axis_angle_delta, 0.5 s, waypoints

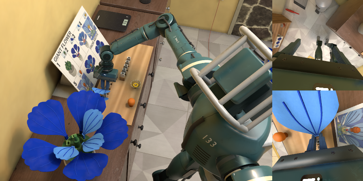R 358 -510 58, 10 23 -97, 90 -43 -1, 11. L 407 235 298, 0 0 -100, 0 -100 0, 110. Base. Camera 467 447 1242, -17 -61 -78, -98 21 5

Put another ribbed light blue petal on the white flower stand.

right position: 0.7 1.5 11.3; rotation: -0.01 -0.03 -1.00 9.2; gripper: 0.9
base: 0.0 0.0 0.0
